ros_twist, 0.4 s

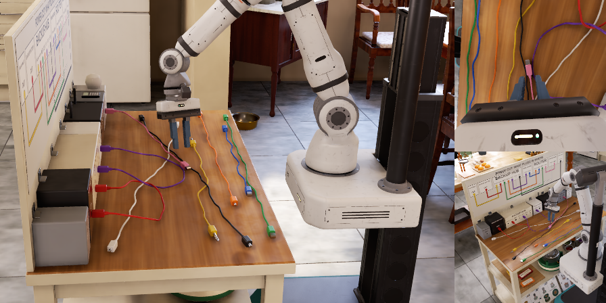R 484 -4 825, -8 24 -97, 95 33 1, 22. Base. Camera 555 1654 1471, -11 -92 -37, -99 11 3

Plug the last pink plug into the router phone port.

twist: {linear: {x: -0.012, y: 0.020, z: -0.020}, angular: {x: 0.01, y: 0.01, z: 0.09}}
gripper: {position: 0.022}
cmd_vel: {linear: {x: 0.000, y: 0.000}, angular: {z: 0.000}}
